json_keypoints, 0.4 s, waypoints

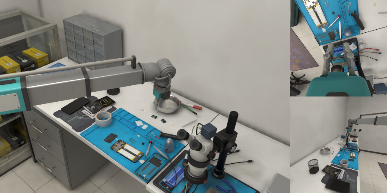R 854 250 265, -7 11 -99, 86 51 0, 19. Camera 683 -737 1016, 9 81 -58, 100 -9 3
{"arm": {"points": [862.4, 236.4, 384.4, 837.4, 239.4, 265.4, 871.3, 259.6, 265.3]}}

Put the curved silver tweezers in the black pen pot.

{"arm": {"points": [862.2, 236.2, 276.5, 837.3, 239.2, 157.5, 871.2, 259.4, 157.5]}}
